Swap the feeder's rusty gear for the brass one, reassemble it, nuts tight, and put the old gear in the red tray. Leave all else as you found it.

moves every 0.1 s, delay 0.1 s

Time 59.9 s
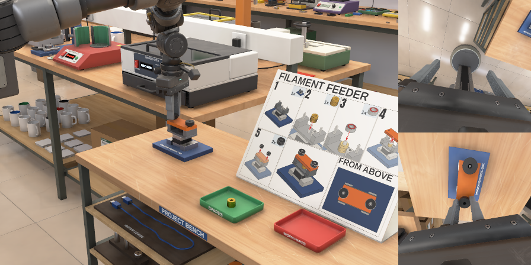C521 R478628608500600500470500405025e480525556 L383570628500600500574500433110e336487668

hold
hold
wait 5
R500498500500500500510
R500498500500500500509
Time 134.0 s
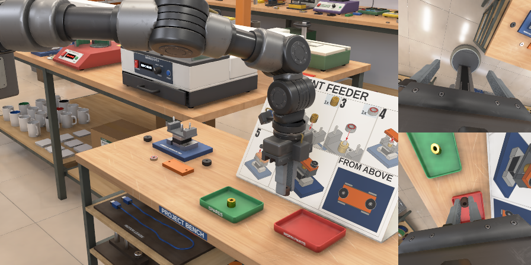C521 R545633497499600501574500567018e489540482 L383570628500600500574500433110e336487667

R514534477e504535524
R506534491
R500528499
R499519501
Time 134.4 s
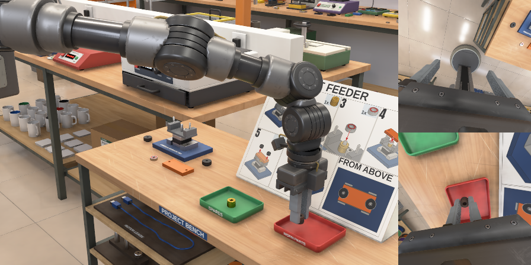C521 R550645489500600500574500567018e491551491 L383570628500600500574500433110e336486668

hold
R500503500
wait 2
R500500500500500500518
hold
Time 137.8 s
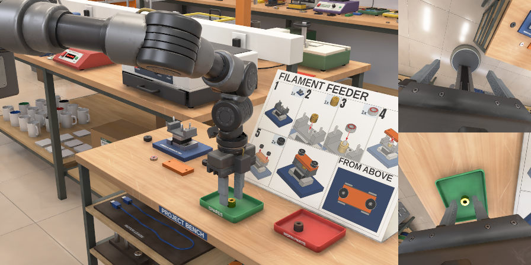C521 R516647515500600500574500567036e485546472 L383570628500600500574500433110e336487668

hold
R499500500
hold
R500500500500500500464
hold
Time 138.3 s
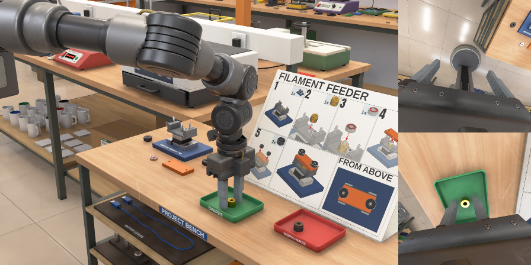C521 R516648515500600500574500567036e485547472 L383570628500600500574500433110e336487668

hold
hold
hold
hold
R500495500
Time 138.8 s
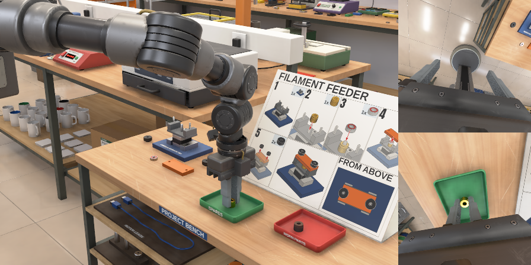C521 R516648515500600500574500567018e486547473 L383570628500600500574500433110e336487668

R500486500
R498472503
R496459509
R492455521
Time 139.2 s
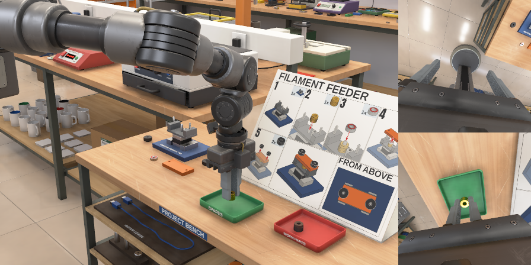C521 R515640516500600500574499567018e485544470 L383570628500600500574500433110e336487668

R487462537
R482475550e512487532
R480485557e515486542
R479489559e515484546
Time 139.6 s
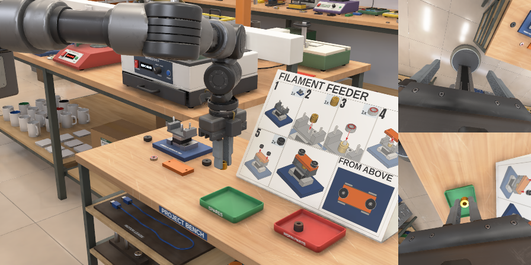C521 R510629529501600500574500567018e487541475 L383570628500600500574500433110e336487668

R478490559e513487548
R477490559e510483553
R478492558e507485555
R478490559
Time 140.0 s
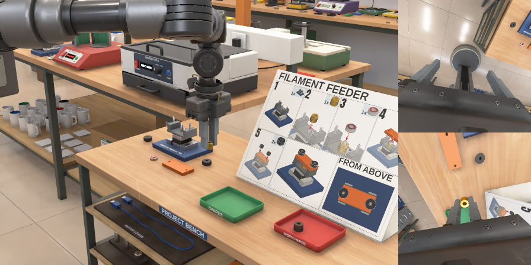C521 R502626551500600500574500567018e492535494 L383571628500600500574500433110e337486668

R478490559
R478491558
R479491558e495487558
R479491558e491484559
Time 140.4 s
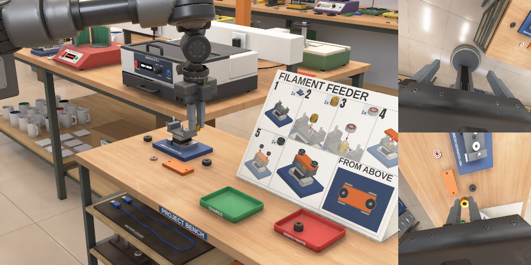C521 R494622573500600500574500567018e493532514 L383570628500600500574500433110e336487667

R479490559
R479495555
R482501549
R487510535
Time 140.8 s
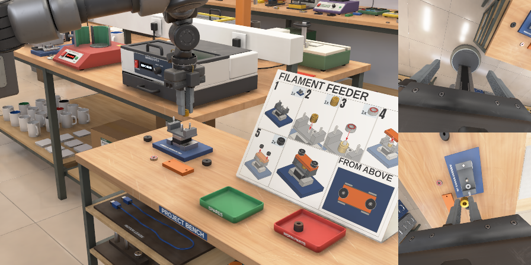C521 R486619595500600500574500567018e489527536 L383570628500600500574500433110e336487668

R494516518
R498515505
hold
R500502499
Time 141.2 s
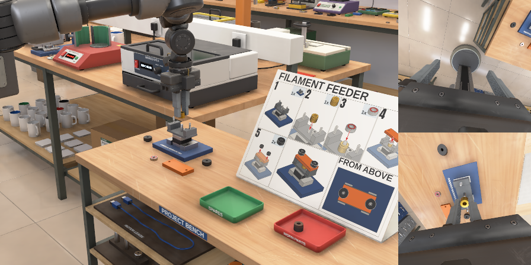C521 R484624602500600500574500567018e486531546 L383570628500600500574500433110e336487668

hold
hold
R500507500
R500513500
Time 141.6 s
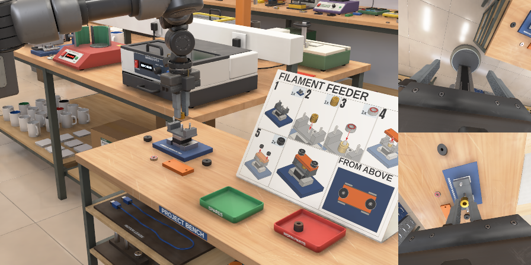C521 R484625602500600500574500567018e486532546 L383570628500600500574500433110e336486668

R500515499
R500512500
R500512500
R499514500
